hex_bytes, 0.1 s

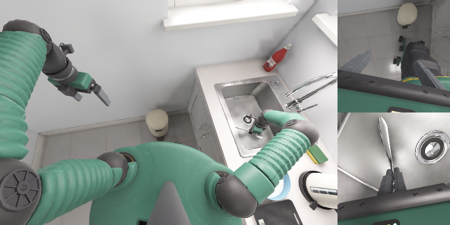R 600 950 263, 15 99 -8, 42 1 91, 7. L -298 459 255, 0 100 0, 98 0 -18, 110. Base. Camera 1740, 0 92 40, 100 0 0

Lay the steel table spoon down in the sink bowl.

80280783E800800800FFF800800800800800800000800800800
